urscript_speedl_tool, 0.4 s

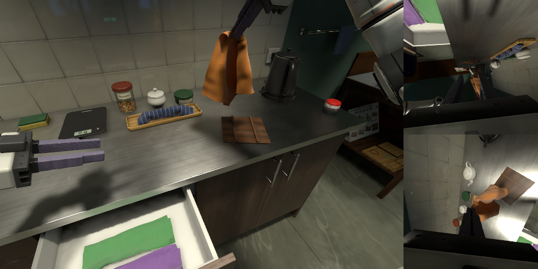R 101 88 590, -33 77 55, 29 64 -72, 3. L -259 306 331, 79 33 52, -55 0 83, 44. Base. Head -22 38. Camera 1364, 0 62 79, 100 0 0

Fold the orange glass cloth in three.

speedl(in_tool([-0.159, 0.070, -0.050, -0.31, -0.04, 0.02]), a=5) # right
rq_move(248) # right
speedl(in_tool([-0.018, 0.009, 0.043, -0.09, -0.19, -0.03]), a=5) # left
rq_move(167) # left
set_base([0.000, 0.000, 0.000])
set_head([0.00, 0.00])
